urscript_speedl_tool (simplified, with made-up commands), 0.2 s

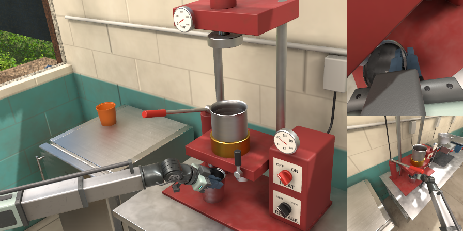R 71 874 1208, 72 59 37, 26 26 -93, 11. Camera 929, -5 43 90, 99 11 0

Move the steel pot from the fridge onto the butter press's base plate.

speedl(in_tool([0.004, -0.001, -0.003, 0.00, 0.00, 0.00]), a=5)
rq_move(130)
